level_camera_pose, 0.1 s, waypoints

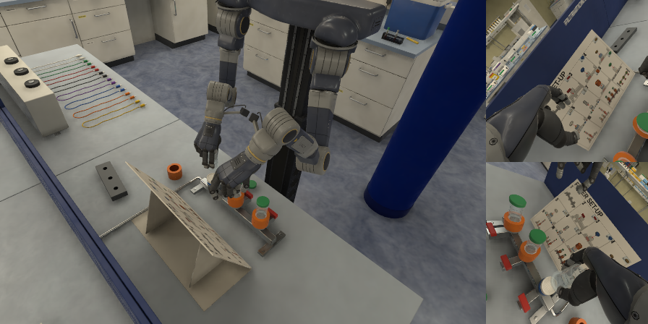R -75 713 764, 0 100 0, -27 1 -96, 29, tips 15 24 124, 24 68 125, 6 67 125, -10 43 56, -22 41 51. L -5 613 538, 0 100 0, 95 0 32, 56, tips 15 -11 124, 24 -82 126, 6 -82 125, -10 -40 66, -22 -39 59. Base. Camera 895, 3 68 73, 100 -4 0
R481678441500600500473501404029t500500500i500500500m500500500r500500500l500500500 L499653385500600500595500532056t500500500i500500500m500500500r500500500l500500500 B500500500

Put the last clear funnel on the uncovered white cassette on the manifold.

R481684441500600500473500404015t502522493i498487496m500489496r500499500l501500500 L499653384500600500595500531056l500500499
